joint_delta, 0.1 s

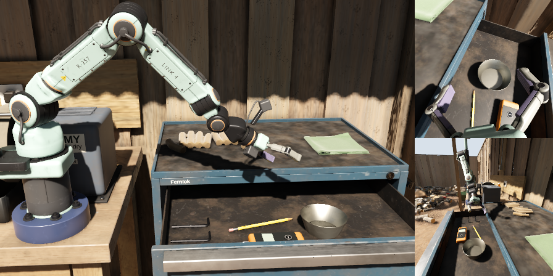R joints 110 48 25 103 0 -23 132, 12 -560 1026, 13 -82 -56, -85 -38 37, 92. Camera -802 -338 1371, 94 -4 -33, -5 -100 -1

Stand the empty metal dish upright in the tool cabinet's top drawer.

R502496500502499503500500
